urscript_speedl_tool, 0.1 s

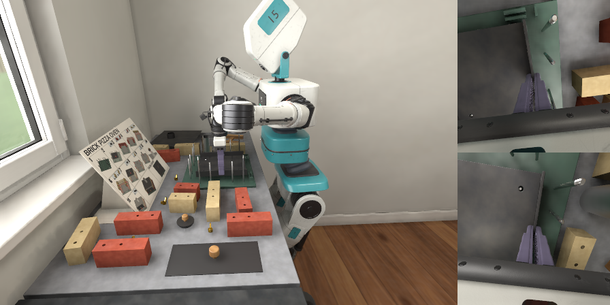R -52 472 1167, 0 100 0, -2 0 100, 5. L -47 471 954, 0 100 0, 2 0 -100, 5. Base. Camera 521, -1 37 93, 100 3 0

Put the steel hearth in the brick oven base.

speedl(in_tool([-0.005, -0.008, 0.032, 0.00, 0.00, 0.00]), a=5) # right
rq_move(254) # right
speedl(in_tool([-0.003, -0.001, 0.032, 0.00, 0.00, 0.00]), a=5) # left
rq_move(255) # left
set_base([0.000, 0.000, 0.00])
